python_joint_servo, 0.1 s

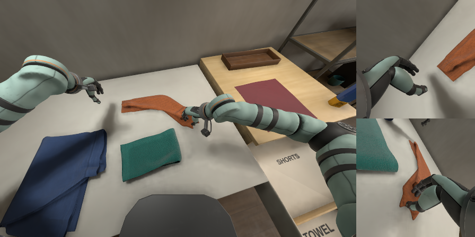R joints 66 52 -58 119 68 -69 51, 490 -50 774, 3 4 -100, 66 75 5, 24, tips 13 21 104, 17 57 105, 3 56 105. L joints 47 74 -21 117 82 -99 86, 553 327 868, 0 0 -100, -98 -19 0, 40, tips 13 -13 105, 18 -66 106, 3 -66 105. Torso joints 140. Base. Head 0 42. Camera 212 1 1233, 54 0 -84, 0 -100 0
right.servo_j([1.144, 0.907, -1.017, 2.076, 1.181, -1.203, 0.890])
right.gripper.move(0.024)
right.move_thumb(0.013, 0.021, 0.104)
right.move_index(0.017, 0.057, 0.105)
right.move_middle(0.003, 0.056, 0.105)
left.servo_j([0.818, 1.288, -0.369, 2.037, 1.434, -1.724, 1.500])
left.gripper.move(0.040)
left.move_thumb(0.013, -0.013, 0.105)
left.move_index(0.018, -0.066, 0.106)
left.move_middle(0.003, -0.066, 0.105)
torso.move(0.140)
base.move(0.000, 0.000, 0.000)
head.move(-0.001, 0.732)

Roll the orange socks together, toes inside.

right.servo_j([1.142, 0.900, -1.019, 2.067, 1.174, -1.198, 0.885])
right.gripper.move(0.017)
right.move_thumb(0.013, 0.024, 0.104)
right.move_index(0.017, 0.054, 0.105)
right.move_middle(0.003, 0.051, 0.105)
left.servo_j([0.820, 1.288, -0.370, 2.035, 1.434, -1.725, 1.500])
